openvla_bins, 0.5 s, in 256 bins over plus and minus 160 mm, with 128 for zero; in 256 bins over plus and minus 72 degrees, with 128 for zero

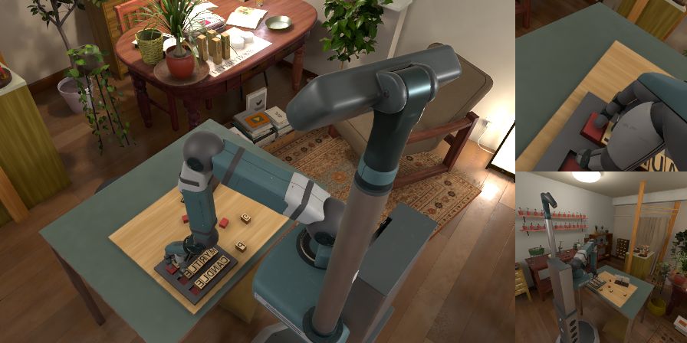R -277 328 1341, -12 84 53, -78 -41 48, 21, tips 15 20 124, 16 68 124, 6 44 74. Base. Camera 1247, 3 -69 -72

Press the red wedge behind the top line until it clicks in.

146 87 123 135 129 122 70 128 129 128 128 127 128 128 128 128 128 128 128
